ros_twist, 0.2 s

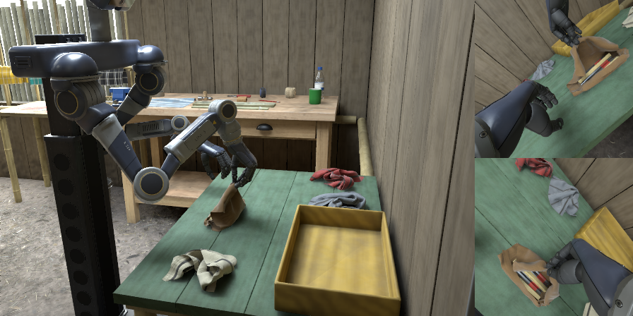R 452 4 118, -34 -5 -94, 91 24 -34, 0, tips 16 41 125, 23 52 126, 4 49 125, -13 47 121, -28 49 109. L 332 176 68, 24 -9 -97, -95 19 -25, 30, tips 15 -24 124, 21 -69 126, 4 -69 125, -13 -70 122, -28 -72 109. Base. Camera 776 -1149 580, -26 92 -30, 97 26 -2

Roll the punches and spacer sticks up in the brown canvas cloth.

right_twist: {linear: {x: 0.063, y: 0.002, z: -0.003}, angular: {x: -0.02, y: 0.06, z: 0.00}}
right_gripper: {position: 0.000}
right_thumb: {thumb_x: 0.000, thumb_y: 0.000, thumb_z: 0.000}
right_index: {index_x: 0.000, index_y: 0.000, index_z: 0.000}
right_middle: {middle_x: 0.000, middle_y: 0.000, middle_z: 0.000}
right_ring: {ring_x: 0.000, ring_y: 0.000, ring_z: 0.000}
right_little: {little_x: 0.000, little_y: 0.000, little_z: 0.000}
left_twist: {linear: {x: 0.000, y: 0.000, z: 0.000}, angular: {x: 0.00, y: 0.00, z: 0.00}}
left_gripper: {position: 0.030}
left_thumb: {thumb_x: 0.000, thumb_y: 0.000, thumb_z: 0.000}
left_index: {index_x: 0.000, index_y: 0.000, index_z: 0.000}
left_middle: {middle_x: 0.000, middle_y: 0.000, middle_z: 0.000}
left_ring: {ring_x: 0.000, ring_y: 0.000, ring_z: 0.000}
left_little: {little_x: 0.000, little_y: 0.000, little_z: 0.000}
cmd_vel: {linear: {x: 0.000, y: 0.000}, angular: {z: 0.00}}
